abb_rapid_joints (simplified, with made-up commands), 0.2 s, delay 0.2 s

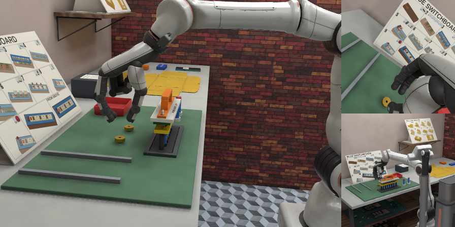R joints -5 2 89 -20 61 -10, 656 65 90, 0 0 -100, 100 0 0, 29, tips 22 42 176, 34 92 178, 9 92 178, -14 58 86, -31 56 78. Torso joints 196. Base. Camera 439 895 368, 10 -95 -30, -99 -12 4
MoveAbsJ [-5.3,2.0,88.9,-20.4,60.9,-9.6], v10, fine, tool0;
g_MoveTo 28.7;
Set_thumb [21.6,41.6,175.9];
Set_index [33.6,91.5,177.7];
Set_middle [8.5,91.7,177.6];
Set_ring [-13.9,58.1,86.4];
Set_little [-31.0,56.2,78.4];
Set_torso [195.7];
Set_base [0.0,0.0,0.0];

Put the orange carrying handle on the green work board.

MoveAbsJ [-4.9,3.3,74.2,-25.1,77.3,-16.5], v300, fine, tool0;
g_MoveTo 30.2;
Set_thumb [22.2,41.5,175.9];
Set_index [33.6,92.2,177.7];
Set_middle [9.3,92.4,177.6];
Set_ring [-13.8,56.9,92.5];
Set_little [-30.0,55.2,84.4];
